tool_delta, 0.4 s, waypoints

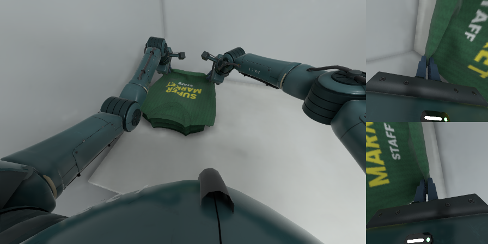R 131 354 621, -22 70 68, 22 -64 74, 7. L -74 350 683, 11 75 65, -22 65 -73, 7. Base. Head 10 48. Camera 1262, 0 74 67, 100 0 0

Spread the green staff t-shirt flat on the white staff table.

R518503455497500499499 L498497452503500500499 B500500500
